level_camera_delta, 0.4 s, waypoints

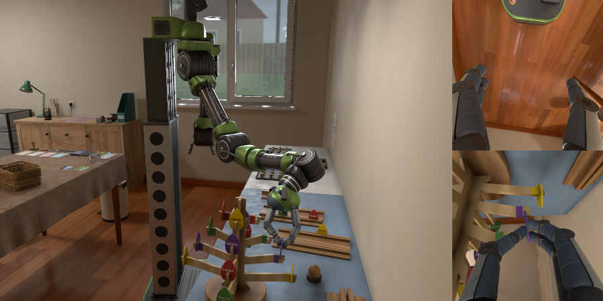R 146 445 808, -11 74 -67, 99 1 -15, 0, tips 0 -7 144, 12 6 146, -12 6 146. L -154 517 2047, 0 100 0, -100 0 5, 126, tips 0 75 145, 12 -74 147, -12 -74 147. Base. Camera 1404, 0 24 97, 100 0 0

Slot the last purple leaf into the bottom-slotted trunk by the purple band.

R498511501499500495501t500527483i500477486m500473483 L500500500 B500500500
